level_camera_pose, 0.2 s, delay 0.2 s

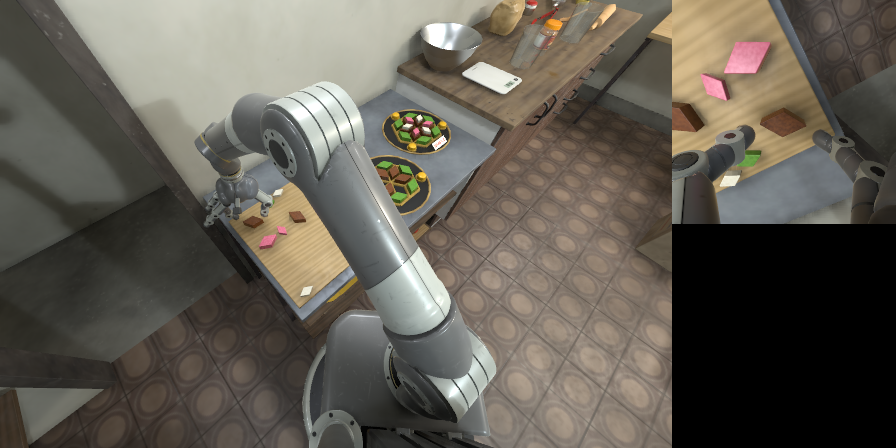R -280 707 489, -2 100 -1, -99 -2 -16, 67, tips 0 -46 176, 30 125 157, 0 44 178, -30 124 157. Camera 784, 0 84 54, 100 0 0
R430677372498600499401498484067t500500500i500500500m500500500r500500500

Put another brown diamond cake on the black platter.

R430680372498600499401498484075t500496500i500500501m500504500
